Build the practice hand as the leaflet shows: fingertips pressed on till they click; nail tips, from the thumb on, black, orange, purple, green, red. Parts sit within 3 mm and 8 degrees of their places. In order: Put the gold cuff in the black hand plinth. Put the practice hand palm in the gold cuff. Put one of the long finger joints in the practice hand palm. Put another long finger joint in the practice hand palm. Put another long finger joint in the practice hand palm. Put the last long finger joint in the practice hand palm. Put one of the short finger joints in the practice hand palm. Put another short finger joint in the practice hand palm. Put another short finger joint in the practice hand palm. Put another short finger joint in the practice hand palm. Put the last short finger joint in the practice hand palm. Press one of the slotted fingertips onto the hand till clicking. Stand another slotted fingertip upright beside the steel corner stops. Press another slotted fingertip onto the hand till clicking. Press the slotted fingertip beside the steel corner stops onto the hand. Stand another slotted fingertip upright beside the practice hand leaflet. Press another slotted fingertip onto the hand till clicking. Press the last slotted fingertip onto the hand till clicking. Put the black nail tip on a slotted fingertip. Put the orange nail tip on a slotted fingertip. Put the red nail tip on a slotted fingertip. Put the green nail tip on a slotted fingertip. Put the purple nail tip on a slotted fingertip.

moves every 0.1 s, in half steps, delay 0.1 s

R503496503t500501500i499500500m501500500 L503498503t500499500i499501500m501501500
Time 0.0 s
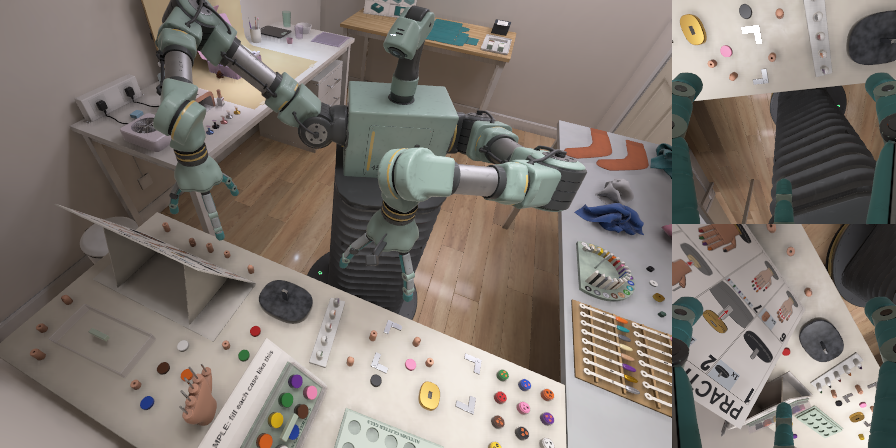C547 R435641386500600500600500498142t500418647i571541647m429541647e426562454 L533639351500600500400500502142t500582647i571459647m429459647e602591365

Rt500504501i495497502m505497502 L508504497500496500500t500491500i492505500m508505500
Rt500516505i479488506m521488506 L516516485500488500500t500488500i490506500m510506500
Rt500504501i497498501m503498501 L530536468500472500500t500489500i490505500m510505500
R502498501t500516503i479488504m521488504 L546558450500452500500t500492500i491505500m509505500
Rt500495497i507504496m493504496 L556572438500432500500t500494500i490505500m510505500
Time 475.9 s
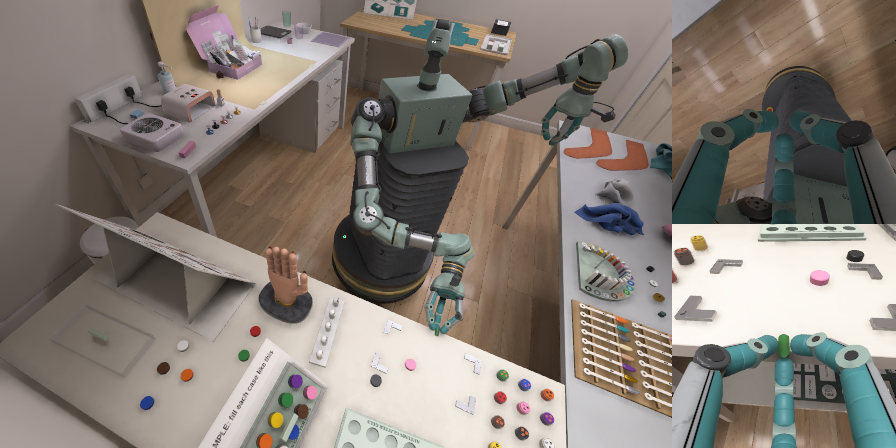C547 R582710351468538413426547548013t500486646i513507646m487508647e537689432 L672631466500600500459500409013t500515647i512493647m487493647e710593521

Rt500505500i495498500m505497499
Rt500505500i495497500m506496499
Rt500505500i494497499
Rt500505499i496498499m506496499
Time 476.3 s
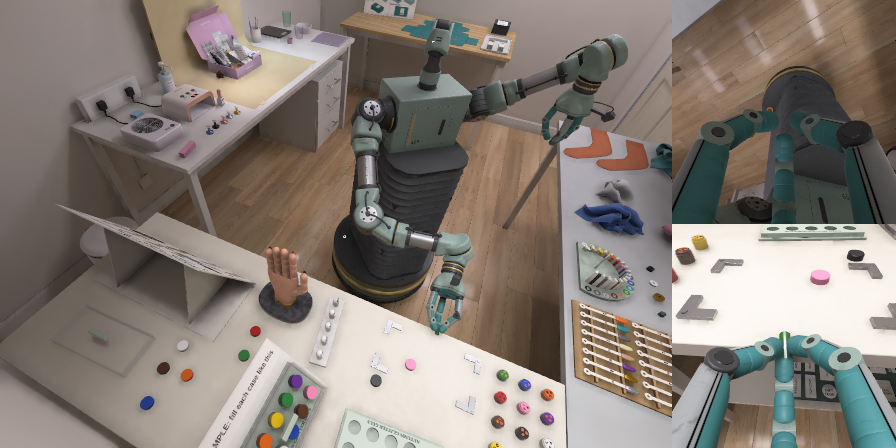C547 R583710352468538413426547548005t500491647i510505648m490506648e537689432 L672631466500600500459500409013t500515647i512493647m487493647e710593521

Rt500503498i496499498m503498498
hold
R494500500
R496500505499500502500
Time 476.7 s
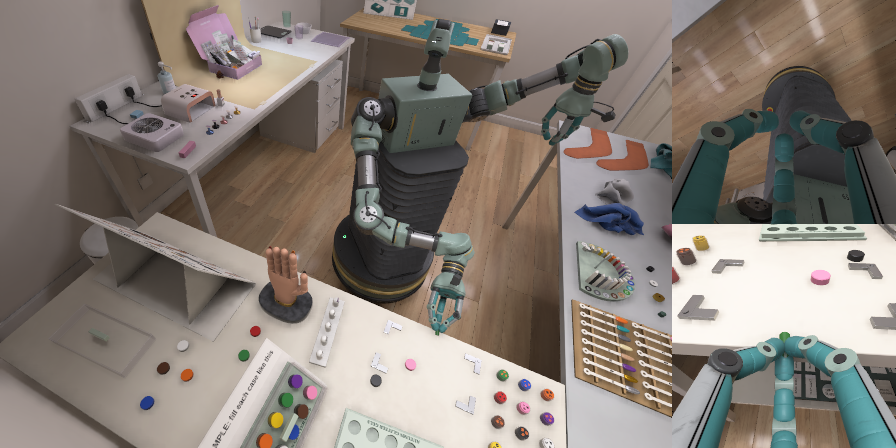C547 R583710352468538413426547548002t500492647i509504647m491505647e538689432 L672631466500600500459500409013t500515647i512493647m487493647e710593521

R498500506490500505500
R499502507479500509500
R501504508470500511500e508518509
R501504508465500512500
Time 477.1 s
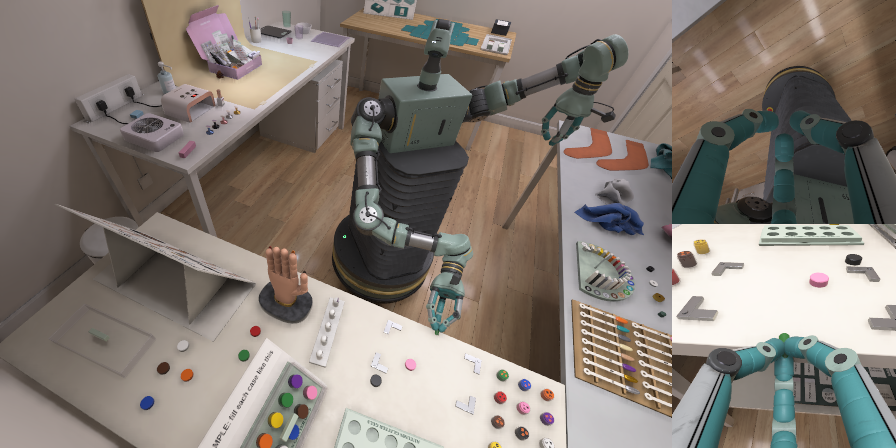C547 R583710352467533412425547546002t500492647i508504647m492505647e537690433 L672631466500600501459500409013t500515647i512493647m487493647e710593521

R502504507465500512500
R500502506468500512500
R502500510477500509500
R503500515
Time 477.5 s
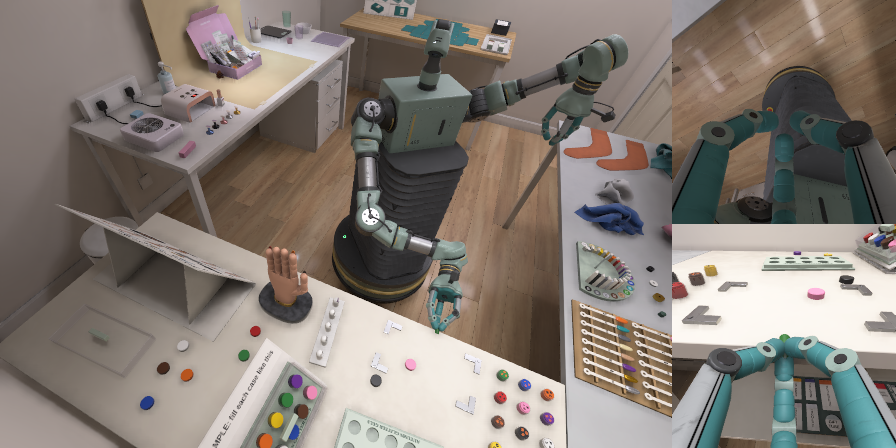C547 R583710353465514407421550537002t500492647i508504647m492505647e539693434 L672631466500600500459500409013t500515647i512493647m487493647e710593521

R506498521
R506496524
R506496524i498498499
R506496521
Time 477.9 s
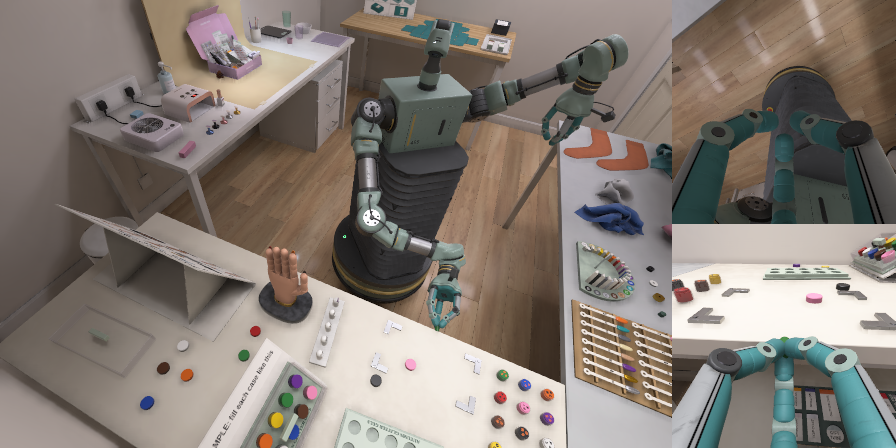C547 R584711355465508407420550534001t500493647i507504647m492505647e539695436 L672631466500600500459500409013t500515647i512493647m487493647e710593521

R506498521i499498499
R508498525
R506498526
R506498526
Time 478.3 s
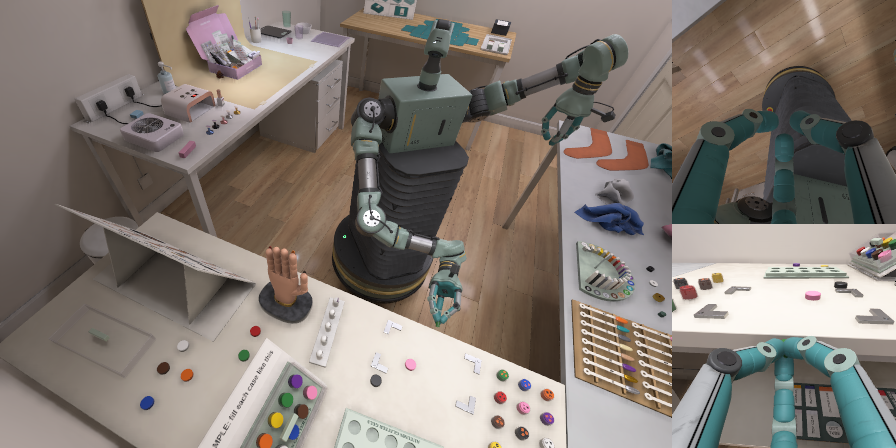C547 R585711359465507407420550534000t500493646i507503647m492505647e540696436 L672631466500600500459500409013t500515647i512493647m487493647e710593521

R504496520i499500500
hold
hold
hold
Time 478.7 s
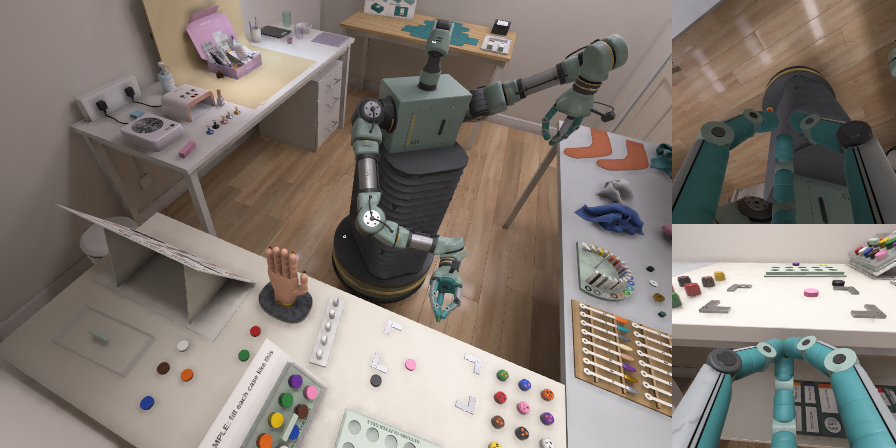C547 R586711362465508407420550534001t500493646i507503647m492505647e540697437 L672631466500600500459500409013t500515647i512493647m487493647e710593521

hold
R497502495500502500500e508494497
R493506486500504500500
R493510481500506500500
R493512478500506500500
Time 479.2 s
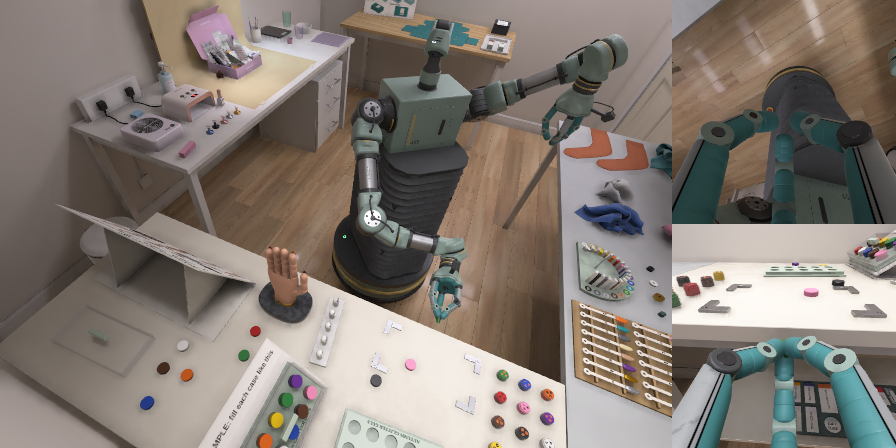C547 R586711361464507407420550534001t500493646i507503647m492505647e540696436 L672631466500600500459500409013t500515647i512493647m487493647e710593521

R493510481500506500500m502498499
R493508483
R494504489
R494500492
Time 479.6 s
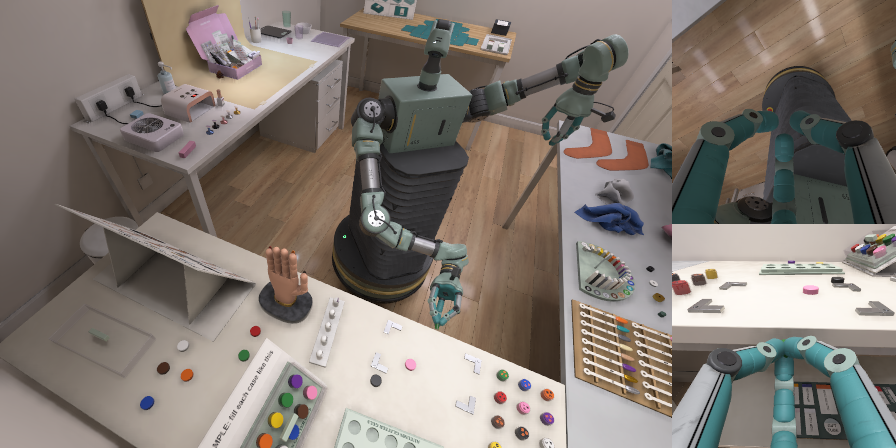C547 R585713357461507408422550537000t500493646i507503647m492505647e543696437 L672631466500600500459500409013t500515647i512493647m487493647e710593521

hold
R494498498
R496496499
R496496499
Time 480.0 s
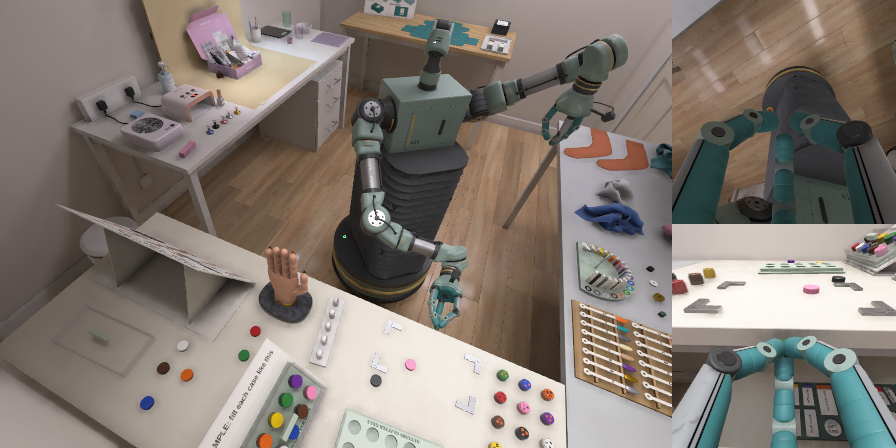C547 R585714356461508408422550537000t500493646i507503647m492505647e543696437 L672631466500600500459500409013t500515647i512493647m487493647e710593521

R497496497
hold
hold
hold
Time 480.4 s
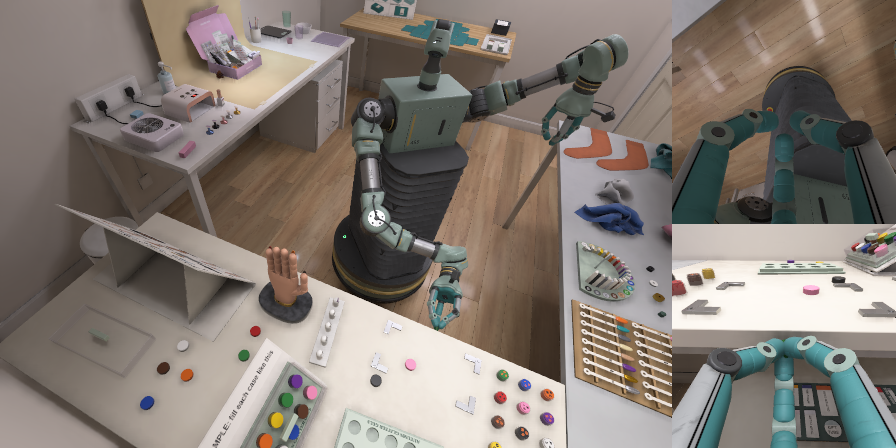C547 R584714356461508408422550537000t500493646i507503647m492505647e543696436 L672631466500600500459500409013t500515647i512493647m487493647e710593521

hold
R497498500
hold
R497500500
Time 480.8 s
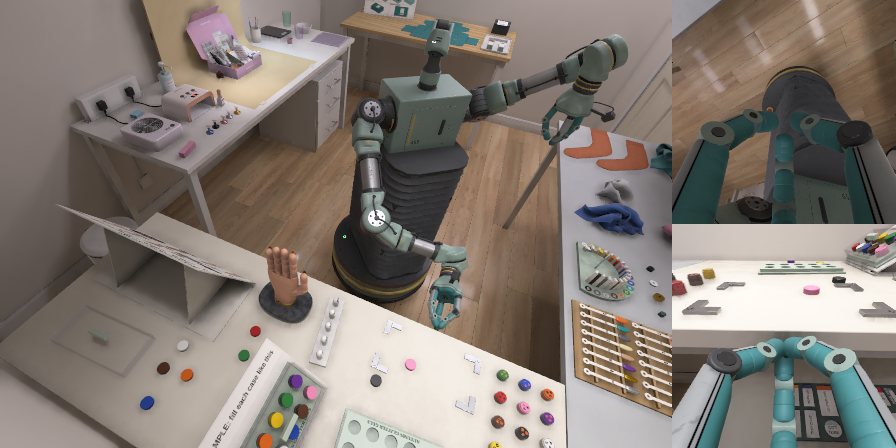C547 R584714355461508408422550537000t500493646i507503647m492505647e543696436 L672631466500600500459500409013t500515647i512493647m487493647e710593521

hold
R497500503
hold
R499498507
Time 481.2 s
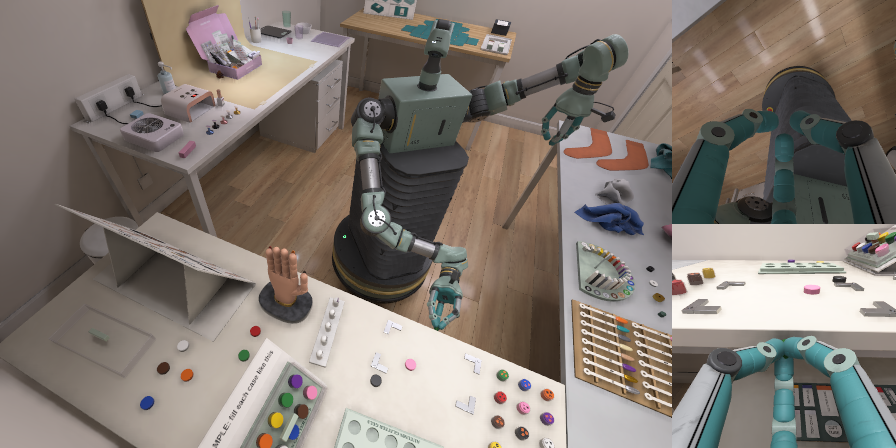C547 R584714355461508408422550537000t500493646i507503647m492505647e544696437 L672631466500600500459500409013t500515647i512493647m487493647e710593521

R501496511
R506496518
R507496522
hold
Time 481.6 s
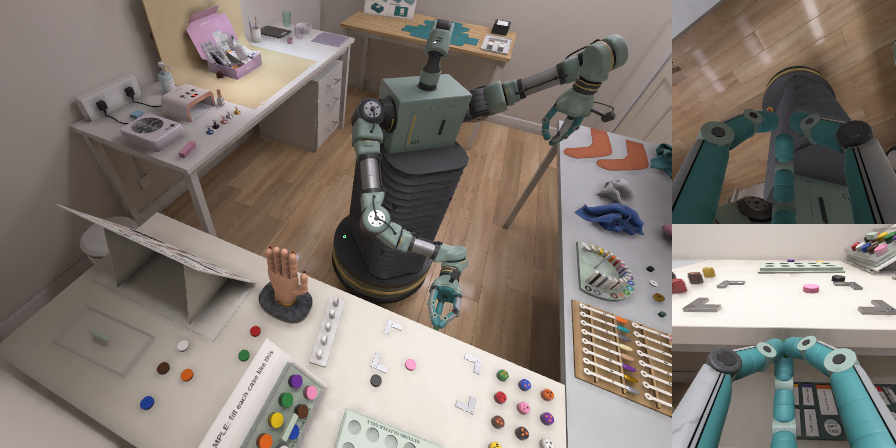C547 R585714357461508408422550537000t500493646i507503647m492505647e543696437 L672631466500600501459500409013t500515647i512493647m487493647e710593521

hold
hold
hold
R504490511
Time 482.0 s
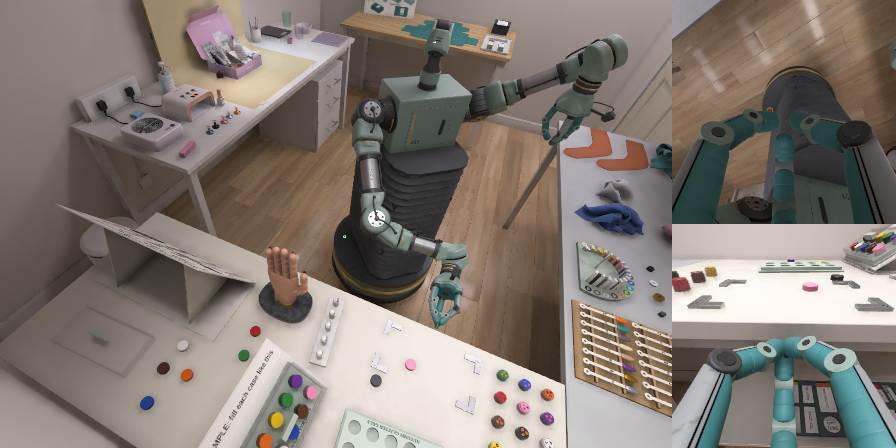C547 R586714359461508408422550537000t500493646i507503647m492505647e544697437 L672631466500600500459500409013t500515647i512493647m487493647e710593521

R507484522
R514474533e505492497
R516468543e507490495
R519464548e510490495
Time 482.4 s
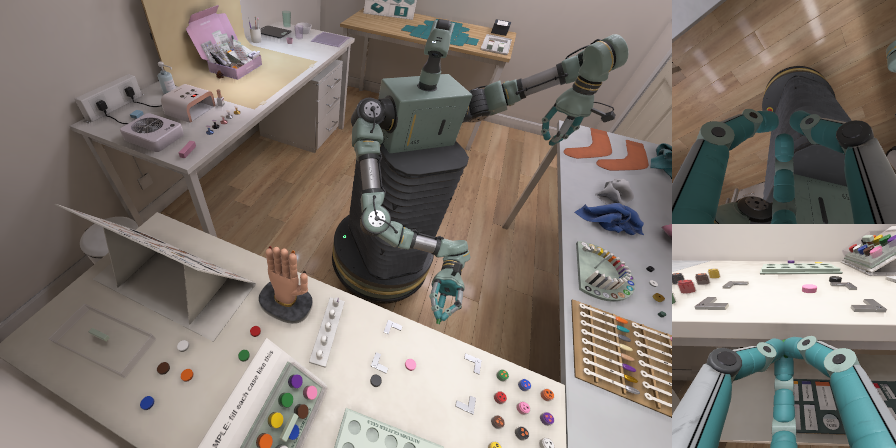C547 R587712362461508408422550537000t500493646i507503647m492505647e544697437 L672631466500600501459500409013t500515647i512493647m487493647e710593521

R521466550e511494496
R517468544
R514474533
R507482522
